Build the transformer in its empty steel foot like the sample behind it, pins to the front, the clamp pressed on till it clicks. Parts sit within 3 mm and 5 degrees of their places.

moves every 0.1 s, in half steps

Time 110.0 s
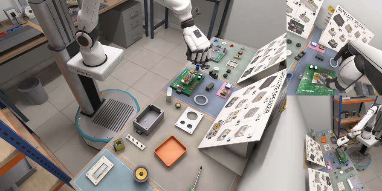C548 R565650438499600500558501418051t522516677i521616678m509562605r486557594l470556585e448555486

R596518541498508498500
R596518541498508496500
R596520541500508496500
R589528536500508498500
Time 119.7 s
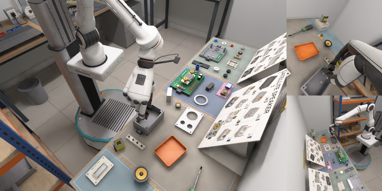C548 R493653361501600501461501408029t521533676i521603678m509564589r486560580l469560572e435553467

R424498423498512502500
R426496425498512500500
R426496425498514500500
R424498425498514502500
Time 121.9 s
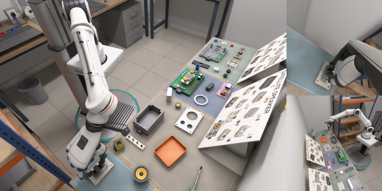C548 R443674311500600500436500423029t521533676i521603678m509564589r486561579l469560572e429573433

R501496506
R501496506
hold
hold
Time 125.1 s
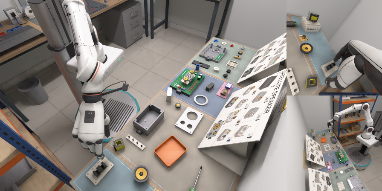C548 R453658328500600500493500400045t521520677i521612678m509562605r486558594l470556584e422555454

R519490532500464498500
R519492532500462498500
R519492532502462498500
R519494532502464498500
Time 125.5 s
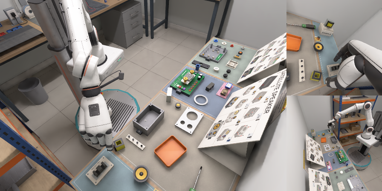C548 R458656335499600500521500402045t521520677i521612678m509562605r486557594l470555584e419553459

R519508532500466498500
R515524526500472498500
R508540517502482498500
R501548506
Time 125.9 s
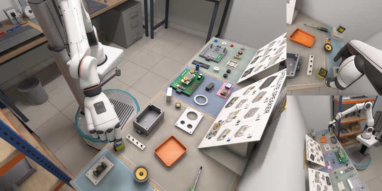C548 R461660340499600499540500408045t521520677i521612678m509562605r486557594l470555584e418553459

R500532502
hold
R500498502
hold
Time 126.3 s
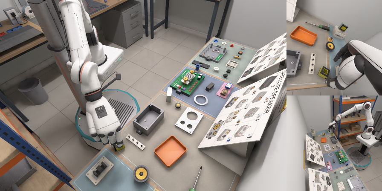C548 R461665340500600500541500409045t521520677i521612678m509562605r486557594l470555585e419553457

hold
hold
R500524504t501506500i501494500
R500548504t501511500i501489500
R500560502498500502500t501507499i501494499m500500499r500500499l500500499
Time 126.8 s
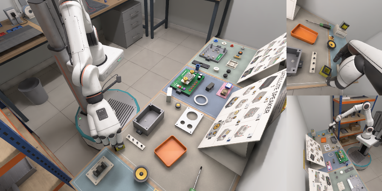C548 R461671340500600501541501409037t521526677i522606678m509562605r486557594l470555585e419555455

R500558502t500501500i500499500m500500501r500499500l500500501
R500548504t500502500i500498500m500500501l500500501
R500532502t500508499i500492499m500500499r500500499l500500499
R500514500t500501500i500499500m500501500r500501500l501500500
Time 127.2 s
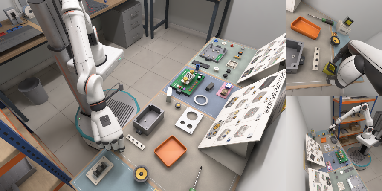C548 R461681340499600500541500409031t522530677i522603678m509561606r486557594l470555585e421557451

Rt500503500i500498500
Rt501511498i501490498m500500497r500501497l500501497
Rt500501500i500499500m499500500r500499500l500500499
Rt499499501i499502501m500500501r500499501l500500501
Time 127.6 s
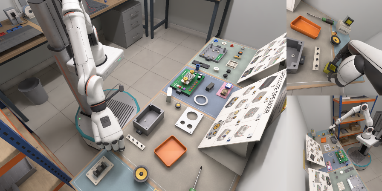C548 R461682340499600500541500409018t522539675i523595676m509562603r486557592l470556583e421557450

Rt499495501i499501501
Ri499498501m500500501
Rt500499500i500496500
Ri500496500
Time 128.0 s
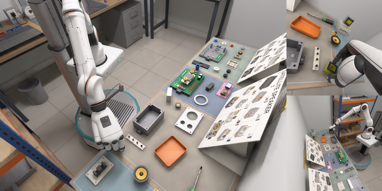C548 R461682340499600500541500409024t521534676i522597678m509562605r486557594l470556585e421557450

Ri500494500
hold
Ri500495500
Rt501509499i501492498m500500499r500501498l500500499
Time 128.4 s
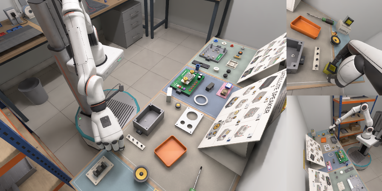C548 R461682340499600500541500409022t521533677i522592678m509562605r486557594l470556585e421557450

Rt501518496i502485495m500500495r500500496l501500496
Rt502526493i503477492r500500496
Rm500500495r500500496l501501496
R500494502m500500496r500500496l501501496
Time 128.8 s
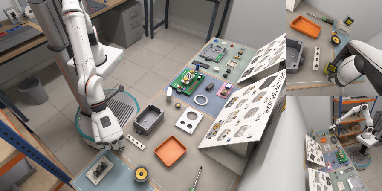C548 R461682340499600500541500409016t522538676i522589677m509562600r486557589l470556580e421557450

R500478502t502523494m500500496r500500496
R500456502m500500496r499501496l500501497
R500430502m500500496r499501496l500501497
R498408502500502500500m500500496r500501496l500501497
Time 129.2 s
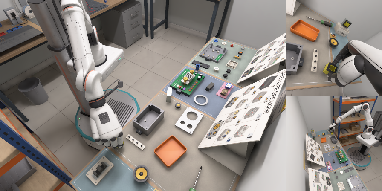C548 R461674340500600499541500409016t522538676i522589677m509562595r486557584l470558576e420555454

R494396495502508500500m500500496r500501497l500501497
R489404489502518500500m500501496r500502498
R484438478500528500500
R481474472500534500500m500501498r499502498l500501499
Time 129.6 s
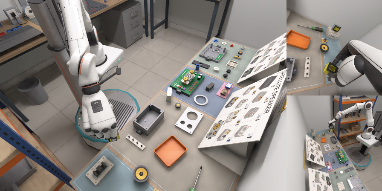C548 R459655337500600499529499404016t522538676i522589677m509563590r486559581l469559573e418552461

R481498470502538500500
R479500468500538502500
R479502470500538502500
R479502470500538502500
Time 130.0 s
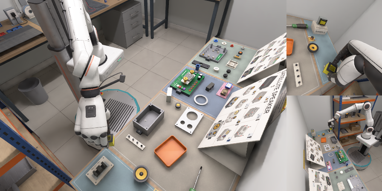C548 R455655330500600501502501400017t522538676i522589677m509564589r486560580l469560572e420554457

R481502470498538502500
R481502470498538502500
R479500470500538502500
R479500470500538502500
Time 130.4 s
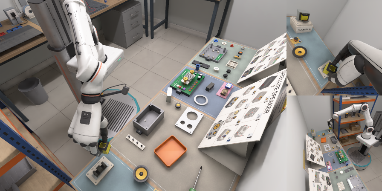C548 R450656324501600501473501404017t522538676i522589677m509564589r486560580l469560572e423558451

R479502470500538502500
R481502472500538502500
R481504472500538502500
R481510472498536502500
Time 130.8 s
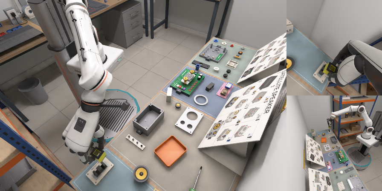C548 R446656317501600501447501416017t522538676i522589677m509564589r486560580l469560572e427564443

R484534478500526502500
R491556489500516502500
R496558498
R500540502
